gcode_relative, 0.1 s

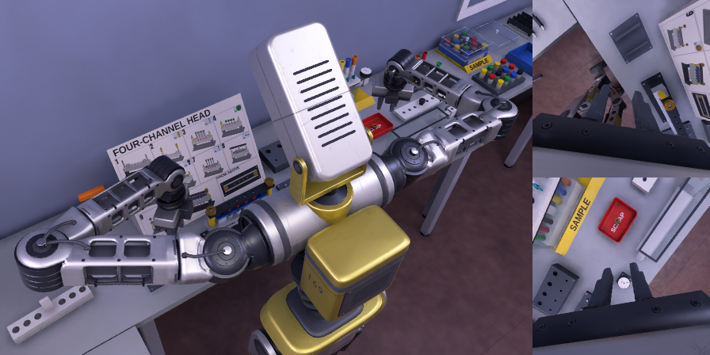R 378 -526 213, 21 -18 -96, -68 -74 0, 28. L 278 227 232, 0 0 -100, 73 -68 0, 36. Base. Camera -383 428 1216, 54 -37 -76, -53 -84 3

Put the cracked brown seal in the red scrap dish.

M2
